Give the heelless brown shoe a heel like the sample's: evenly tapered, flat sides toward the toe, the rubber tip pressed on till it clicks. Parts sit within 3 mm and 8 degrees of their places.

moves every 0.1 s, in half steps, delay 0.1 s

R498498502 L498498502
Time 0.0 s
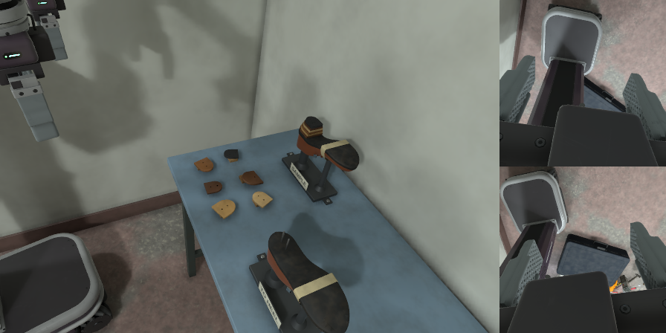C544 R433580348500600499559499419094e372488359 L397594435500600500558500419094e341495436

B501497504
B505490514
B511479527
B517469541
B521461553
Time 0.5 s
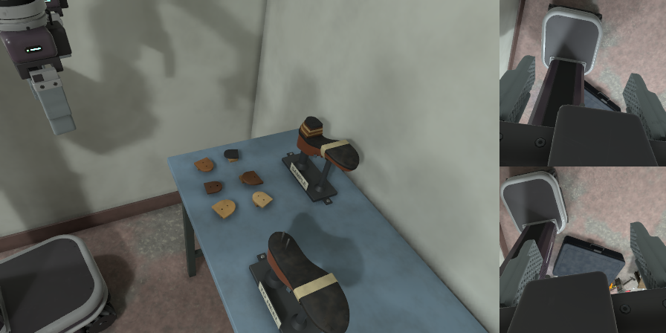C544 R439579352501600499563499422094e378488359 L399594436501600500563499422094e344495435

R508504497 L508502497 B525454562
B529449569
B531445574
B532445575
B531446574
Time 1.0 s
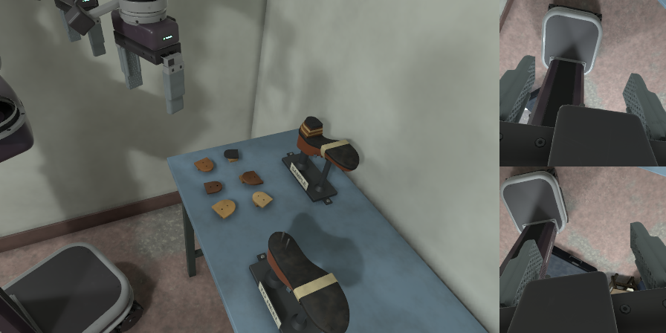C544 R475580370500600500580499440094e410488362 L414594442500600500580500440094e359495429

B529449570
B526453564
B522459554
B517468543
B512477531
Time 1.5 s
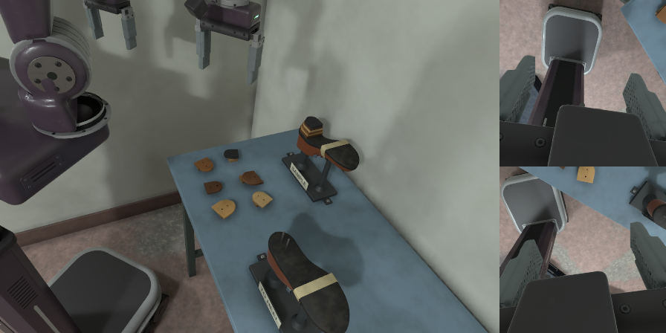C544 R502580397500600499592500460094e442488374 L427594453500600500592500460094e376495426

B506488517
hold
hold
hold
hold
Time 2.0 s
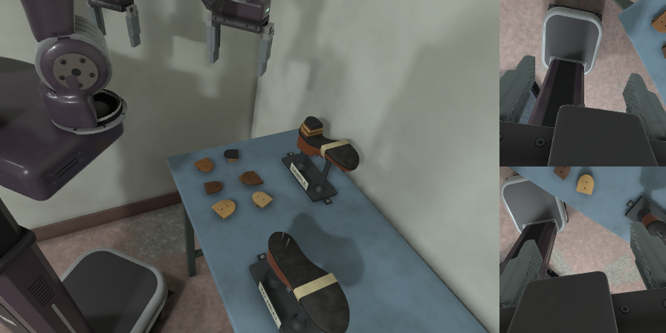C544 R505579402501600500593499465094e449488378 L427594455500600500593500464094e380495426

hold
hold
hold
hold
R498516503498502503485
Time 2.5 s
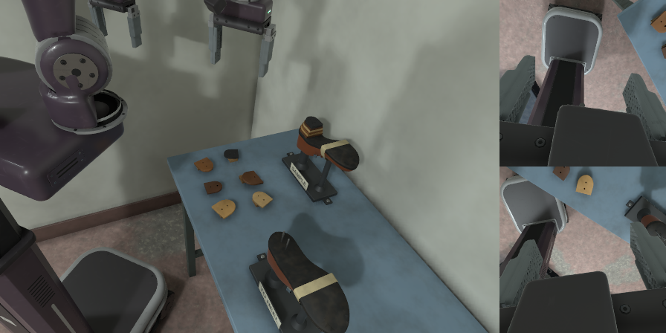C544 R506580402500600500593499464094e449488378 L428594455500600500593500464094e381495426

R506542509498506506500
R516572518497512508500
R522594525497516508500
R522606527497520508500
R522610527495522507500
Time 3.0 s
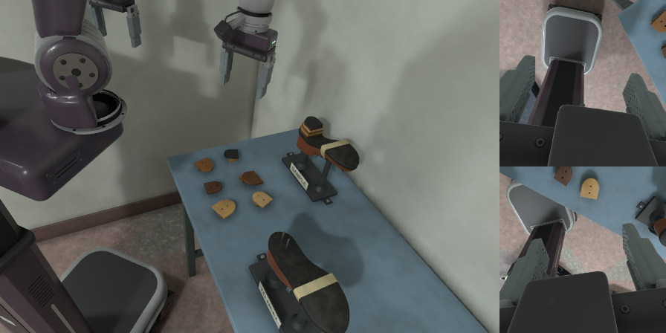C544 R509597406493600497589505456079e463492384 L428594455500600500593500464094e380495426

R522612527495522504500
R522612527495522504500
R522612527497522505500
R522612527495524504500
R525612527495522504500
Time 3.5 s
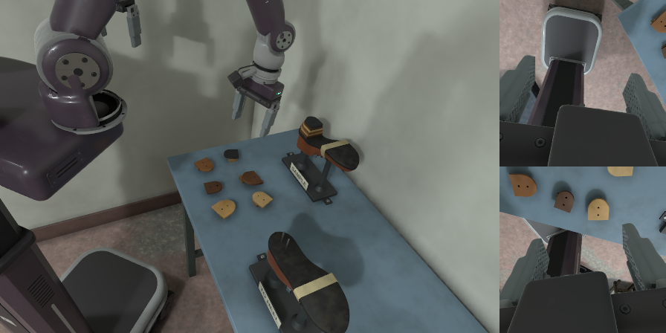C544 R516628414486599494578507438079e486511398 L428594455500600500593500464094e380495426

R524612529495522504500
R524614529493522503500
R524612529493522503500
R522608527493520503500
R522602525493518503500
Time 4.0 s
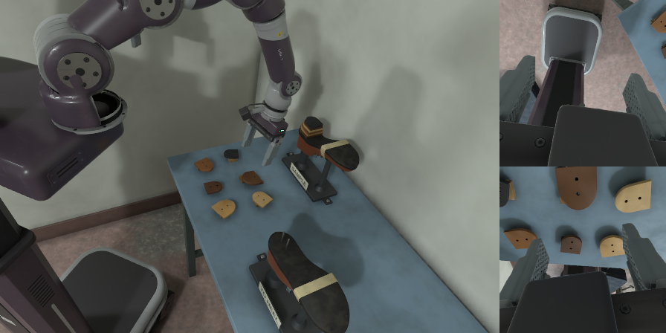C544 R522659422479597490563506423079e502539408 L428594455500600500593500464094e380495426

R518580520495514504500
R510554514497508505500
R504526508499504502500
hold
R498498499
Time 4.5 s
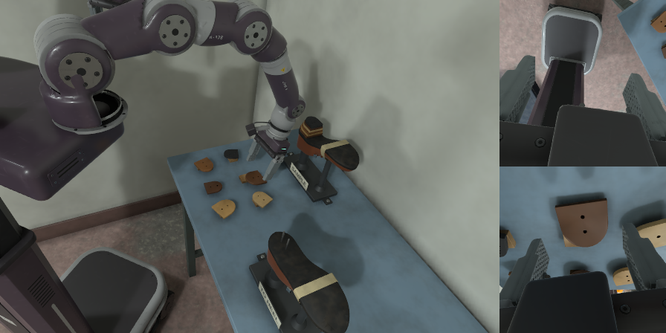C544 R526675426474596488556505417079e506562412 L428594455500600500593500464094e380495426

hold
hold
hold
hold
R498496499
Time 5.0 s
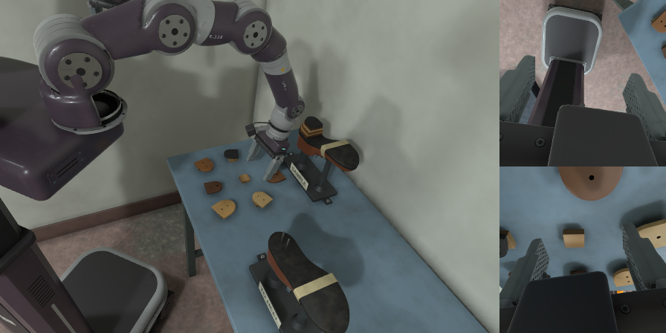C544 R526675425474596488556505417079e506562412 L428594455500600500593500464094e380495426

hold
hold
hold
R515500506505502489500
R534502511507504478500
R544504513510504475500
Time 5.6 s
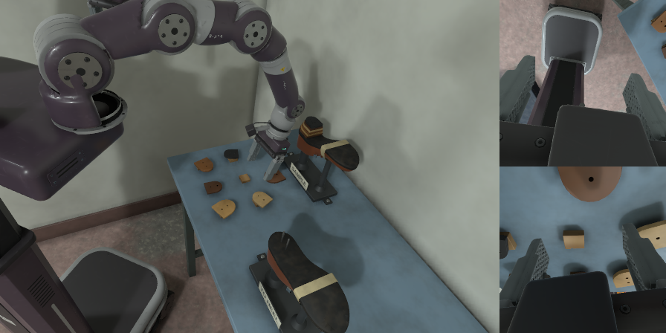C544 R527675426477597490556504417079e506561412 L428594455500600500593500464094e380495426

R549504514510504475500
R547504513510504475500
R540502513510504478500
R523500509507502486500
hold
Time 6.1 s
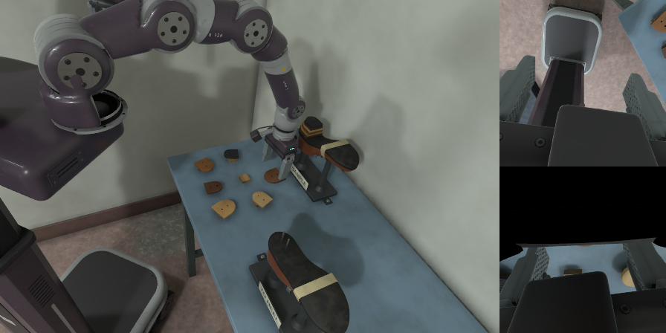C544 R539677430498600499553500415079e506561411 L428594455500600500593500464094e380495426

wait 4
R497498498
hold
hold
hold
R497514501500500500488
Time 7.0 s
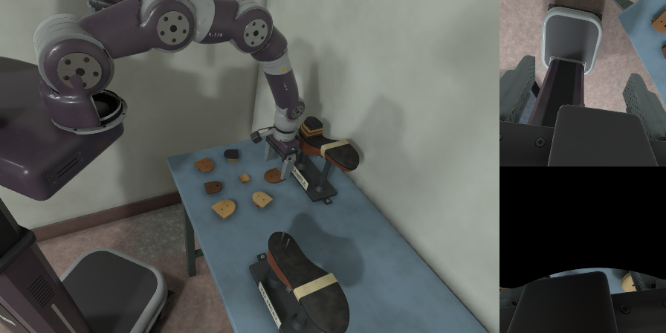C544 R540677430500600500553500415079e506561411 L428594455500600500593500464094e380495426

R497530501
R498538499
R498534499
R498520499
R498506499501500498478
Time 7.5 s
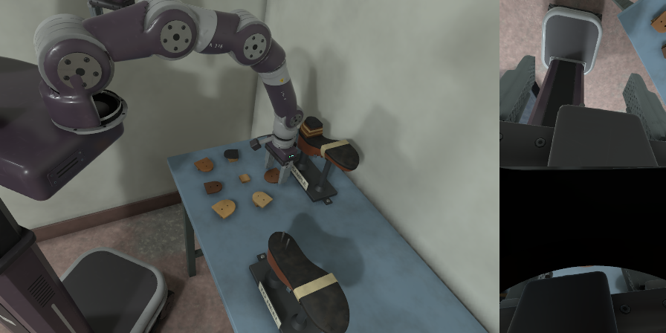C544 R540683430500600500553500415067e506568411 L428594455500600500593500464094e380495426

hold
hold
hold
R498494499
R498478499
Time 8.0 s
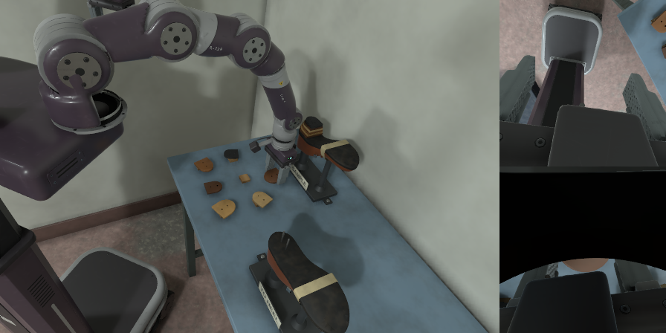C544 R540685430500600500553500415056e506569411 L428594455500600500593500464094e380495426

R497456493500504500500
R495432468500512500500
R496416439499522502500
R497416416499536502500
R496424403499548502500
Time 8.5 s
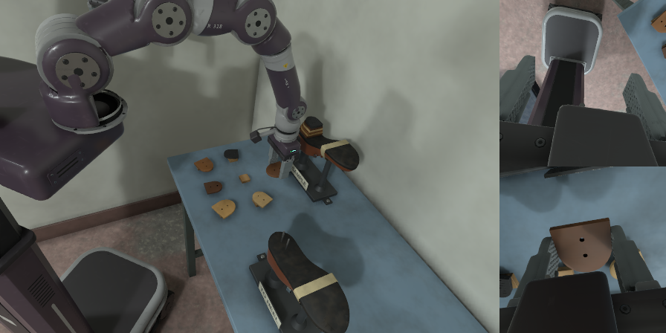C544 R540670422501600501542501409056e507555407 L428594455500600500593500464094e380495426

R495430397499556502500
R496432396498562503500
R495432395496564502500
R495432395497562501500
R496430393499562502500
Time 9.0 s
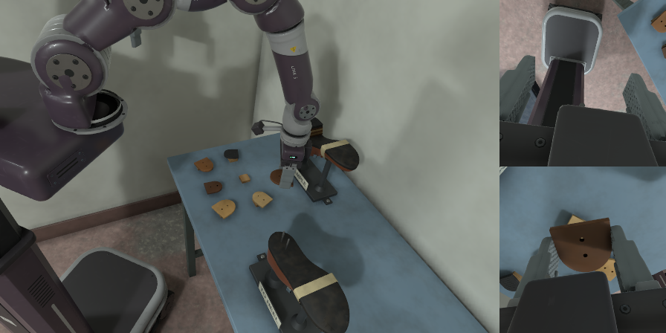C544 R540652395501600500490500401056e506535389 L428594455500600500593500464094e380495426

R495432395499562502500
R496432393499564502500
R497434394499562502500
R497440391499562502500
R496448388499562502500
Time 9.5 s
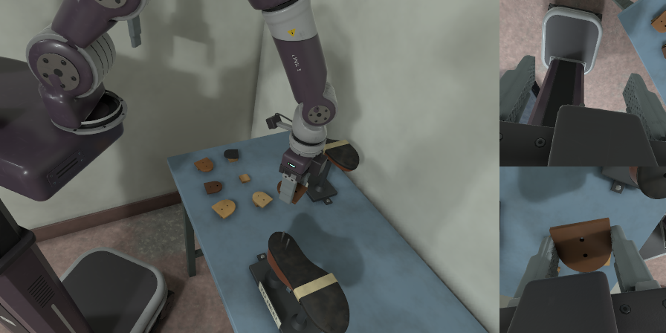C544 R541634367501600501438501422056e500520370 L428594455500600500593500464094e380495426

R497458387497558501500
R498470390497550501500
R497484413499536502500
R497494437499524502500
R498498467498512499500
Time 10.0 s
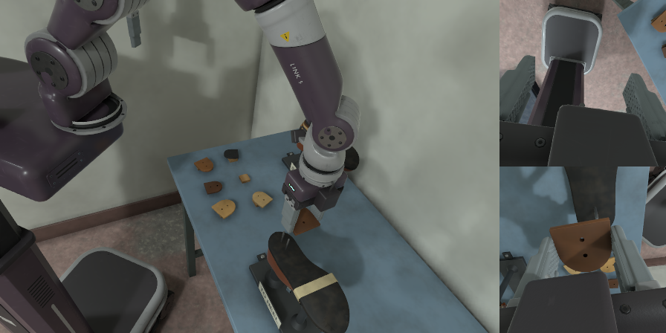C544 R540627341500600501411500455056e495517355 L428594455500600500593500464094e380495426

R498498489498504499500
hold
hold
hold
hold
R487508508
